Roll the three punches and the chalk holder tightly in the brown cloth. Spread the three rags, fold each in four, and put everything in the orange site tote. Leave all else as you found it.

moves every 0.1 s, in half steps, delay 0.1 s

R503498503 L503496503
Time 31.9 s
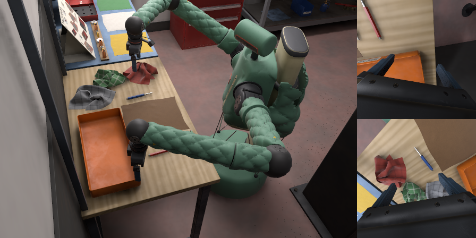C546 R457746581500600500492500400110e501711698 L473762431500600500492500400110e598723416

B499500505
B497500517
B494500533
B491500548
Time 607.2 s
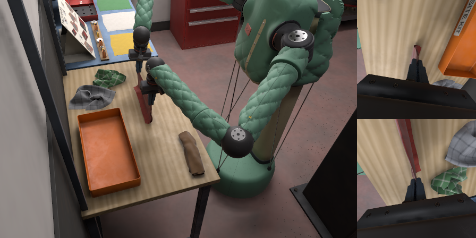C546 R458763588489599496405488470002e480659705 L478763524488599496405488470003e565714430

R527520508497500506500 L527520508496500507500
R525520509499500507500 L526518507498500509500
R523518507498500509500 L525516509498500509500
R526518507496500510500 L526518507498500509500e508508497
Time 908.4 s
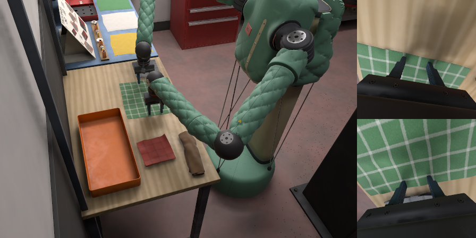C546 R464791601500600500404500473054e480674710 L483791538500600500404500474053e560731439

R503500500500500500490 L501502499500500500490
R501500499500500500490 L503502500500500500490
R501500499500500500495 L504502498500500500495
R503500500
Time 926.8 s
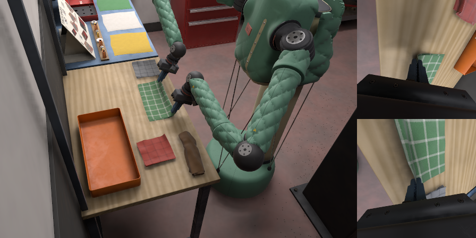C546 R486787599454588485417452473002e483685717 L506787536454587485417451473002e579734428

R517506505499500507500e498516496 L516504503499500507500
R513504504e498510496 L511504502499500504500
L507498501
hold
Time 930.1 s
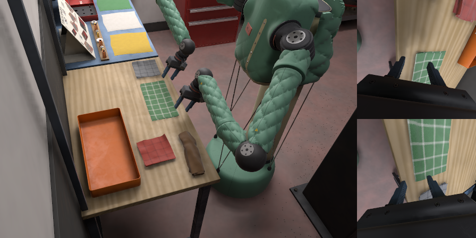C546 R497783602454588485421452463053e483685718 L516782538455588486413453484058e580732427

R510478495515478489500e498478490 L494472495493524481500
R508484494515478492500e498498496 L491480495495526482500
R507490493512476492500e497498495 L487484496496526483500e487464494
R507492490512476492500 L484486497498526485500e487466496
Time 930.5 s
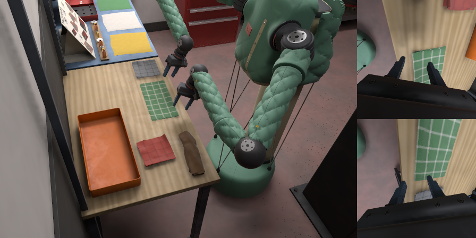C546 R498779601462592487425461446053e483679717 L514778537465593490406465501058e577724425

R505488486510474492500 L480484498499528486500
R506494484510474492500 L477490498499528486500
R505492483511476494500 L473488497498526487500
R505492483511476494500 L469488499496528486500
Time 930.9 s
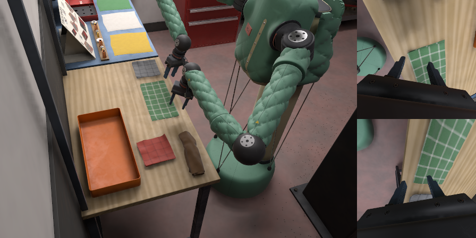C546 R499778598470594488435470430053e482675714 L509775536474596495405476521058e575718424

R503494481510476492500 L469490499498528485500
R503496481510476492500 L467490500499526486500
R505494480511474494500e485474460 L467492500499526486500
R504494477511474494500e484472458 L466490502498528487500
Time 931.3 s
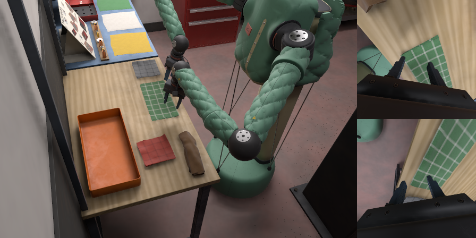C546 R499777594476597490447479418053e479671708 L502774536484599498409486539058e570713426

R503496479510476492500e487476461 L469492502498528487500
R503496479510476492500 L470494503498528487500
R503496479508474494500 L473496506501526487500
R503498479507474495500 L474498509502526489500
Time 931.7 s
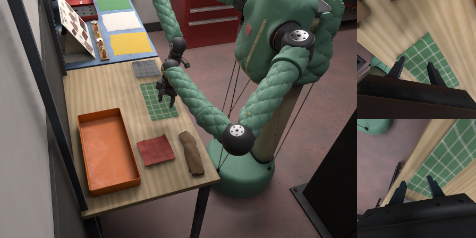C546 R499777589483598494462487408053e477665700 L495773536493600499418495557058e564710429

R503500479505474494500 L472500513502526489500
R504500477505474494500 L471500517504526490500
R503500476505472494500 L471500520505524491500
R504502474504472496500 L472500526505524491500
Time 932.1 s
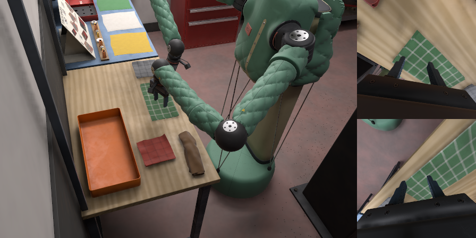C546 R500777584488599495481493402053e475663694 L489773539501600502430500572058e558709433

R501502474503474494500e492494461 L470502530505524491500
R501504474504474493500 L469502531505524491500
R501504472505474494500 L469504534505524491500e457502539
R501506472504472496500 L468504541507526490500
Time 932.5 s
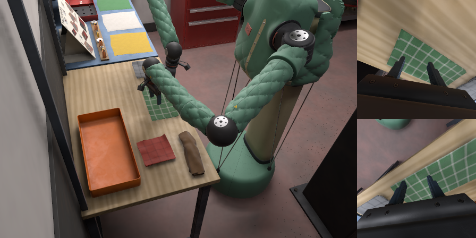C546 R500778579493600496500496400053e473661687 L482774545509599505444501583058e551710439

R503506470504472496500 L467506543507526490500
R501508472503474494500 L468508544505524491500
R503508470504476493500 L470508543504524493500
R500506473504478496500 L472506540504522493500
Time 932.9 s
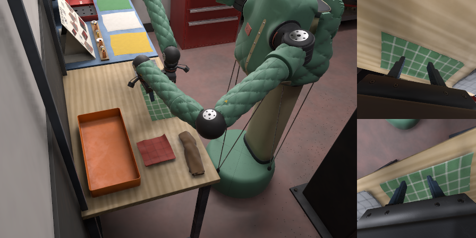C546 R499780573498600498519498402053e471661679 L475776554517598506460501592058e542711448

R502504480503482497500 L480504531505516494500
R502502489501488499500 L488502519503510497500
R504500493 L496500510
hold
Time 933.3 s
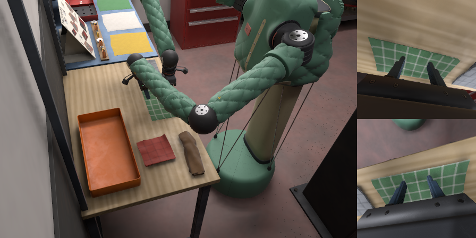C546 R499782569500600500530500405053e470662673 L471778560522597506470500595058e536713456

R503498500500500500500
hold
hold
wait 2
R503500500
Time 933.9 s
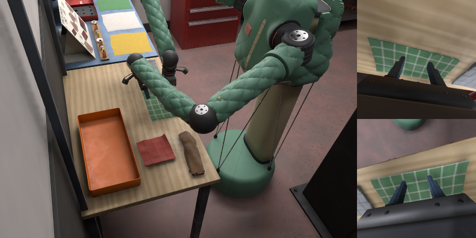C546 R499782569500600500530500405053e470662673 L471778560522597506470500595058e536713457

R504502498
R504508498
R504514498
R504520498500502500500e496518483
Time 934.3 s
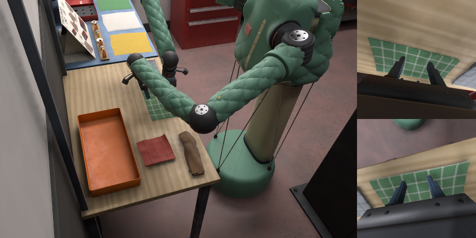C546 R499783569500600500531500405053e470663672 L471778560521597506470500595058e536713457

R504524498
R504522498500502500500
R504518501
R504512501
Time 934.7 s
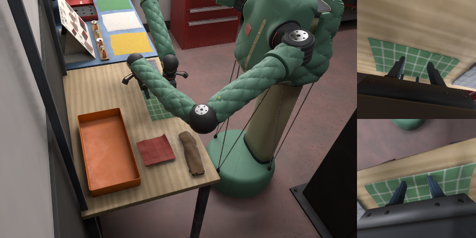C546 R500788568500600500529500404053e470665670 L471778560521597506470500595058e536713457

R503506500
hold
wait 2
R503500500
R503506500
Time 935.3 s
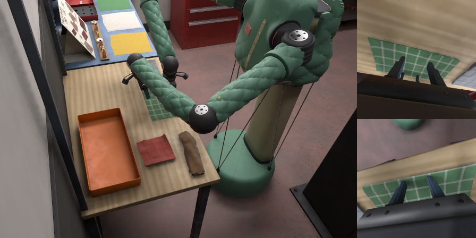C546 R500790568500600500529500404053e469667670 L471778560521597506470500595058e536713457

R503508500
R503506500
R503502500
R503504500
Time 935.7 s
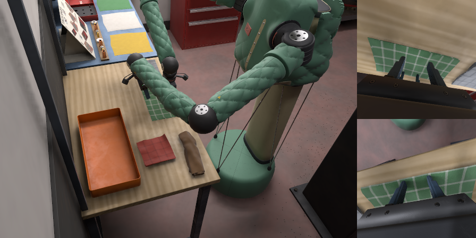C546 R500791568500600500529500404053e469668670 L471778560521597506470500595058e536713457

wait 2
R503502500500502500490
R503502500500502500490
R503502500500500500490
R503502500500500500495
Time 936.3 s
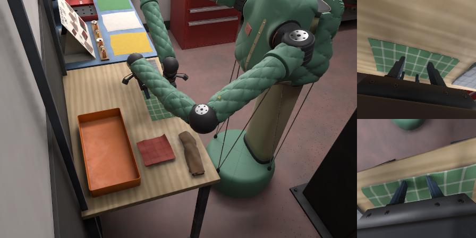C546 R500791568500600500528500404044e469668669 L471778560522597506470500595058e536713457

hold
hold
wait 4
R503500503500500500490
R503502503500500500490
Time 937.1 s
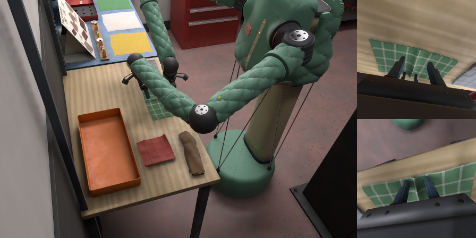C546 R500791568500600500528500404039e469668669 L471778560521597506470500595058e536713457

R503502500500498500490
R503502500500500500490
R503502500500500500500
hold
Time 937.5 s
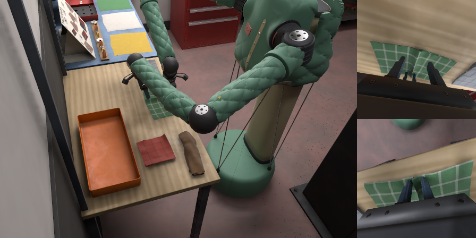C546 R500791568500600500529500404024e469668670 L471778560521597506470500595058e536713457

hold
hold
hold
R504502501500500500503
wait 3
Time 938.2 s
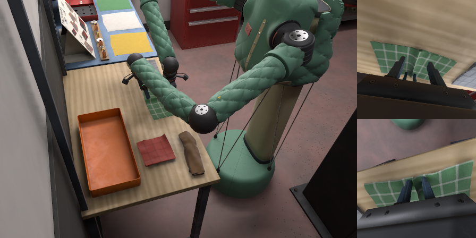C546 R500791568500600500529500404027e469668670 L471778560521597506470500595058e536713457

hold
hold
R503502500500500500490
R503502500500500500490
R503502500500500500490
R503502500500500500490
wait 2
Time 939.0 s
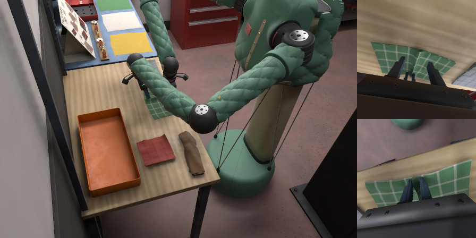C546 R500791568500600500529500404018e469668670 L471778560521597506470500595058e536713457

R503502503
hold
hold
R501502501501500499496
R501502501501500499509
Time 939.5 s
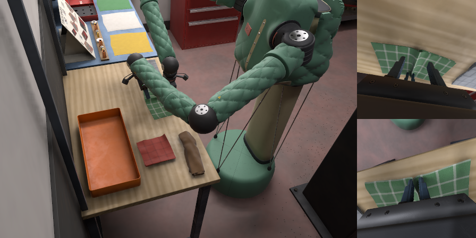C546 R500791568500600499529499404014e469668670 L471778560521597506470500595058e536713457

R503498500500500500500
hold
hold
hold
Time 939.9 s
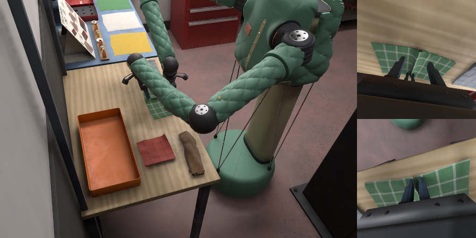C546 R500791568500600499529499404013e469668670 L471778560522597506470500595058e536713457

hold
R503498500500500500493
R503500500500500500493
R501500501500500500493
R501502501500500500495
R503504500500500500495
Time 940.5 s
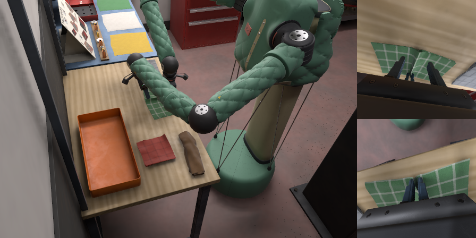C546 R500791568500600499529499404009e469668670 L471778560521597506470500595058e536713457

hold
R503502500
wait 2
R503500503501500501500
R503496503500500503500 L503496500
R503488503500500506500 L501492499
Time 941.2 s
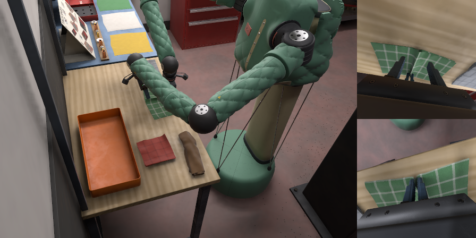C546 R500790568500600499529499404008e469668670 L471778560522597506470500595058e536713457

R501478501499500507500 L501490499501500499500
R501470501499500510500 L499488499
R504466501498500511500 L499486499501500499500
R503466500495500514490 L497482497503500497500
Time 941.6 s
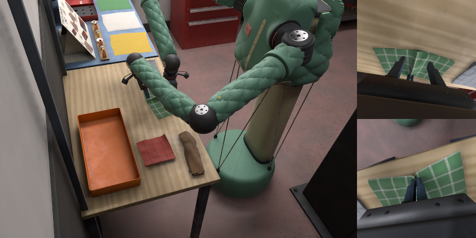C546 R500787568495600499529500404004e470665671 L470777559522597507470500595058e536713456

R501466499495500517500 L497482497501500496500
R503468500495500517500 L497482497501500496500
R503468500495500517500e503480494 L497482500501500496500
R501466501495502517500 L499484499
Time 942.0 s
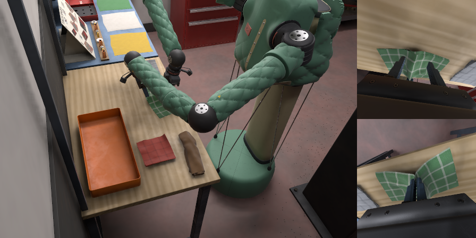C546 R500780568484599495529500404004e470661671 L469774559525597508470500595058e535712457

R500464500495502517500 L499484499500500497500
R503470500495500517500 L499488499500500497500
R503472500494500516500 L500490500
R501478499496500510500 L501494499501500499500
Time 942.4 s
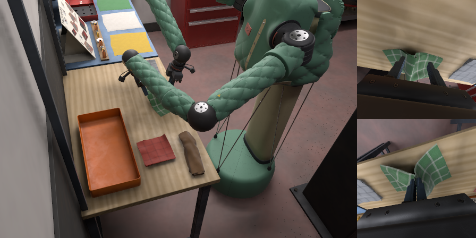C546 R500774569472596492529500404004e471656671 L468771559527596508470500595058e534711457

R501486499499500507500 L501494499
R503492500
hold
hold
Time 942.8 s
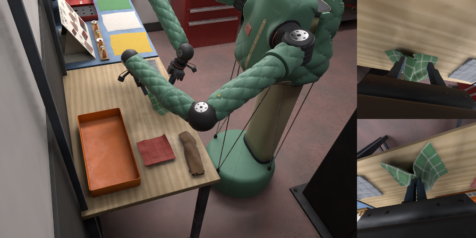C546 R500771568467594490529500404004e471655671 L468770559528596509470500595058e535711457

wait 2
L504498501499500499488
L506500503497500497500
L510504504493502493500
L516506506488504492500
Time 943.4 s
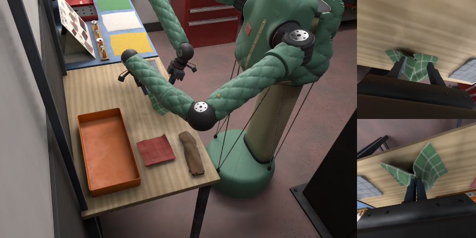C546 R500771569467594490529500404004e471654671 L469770559529595508470501595048e534710458

L519508509485506489500
L520510510484508488500
L522510509484508488500
L520512505485506489500e475500537
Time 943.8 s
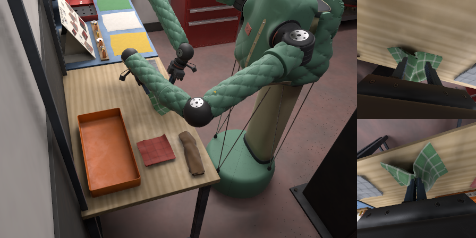C546 R500771569467594490529500404004e471654671 L472773561536593498474512596046e530710463

L517512505490504491500e480492528
L517514502493502493500e485488519
L515516498e491488510
L514520496e495494506
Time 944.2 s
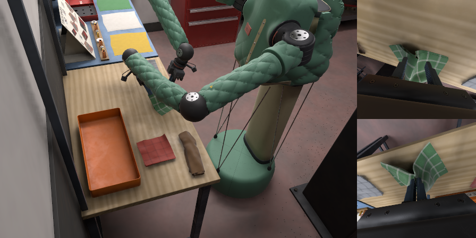C546 R500771569467594490529500404004e471654671 L475776561542590489478522595046e527707467

L511518497e499498501
L511514497
L508510497
L506504500
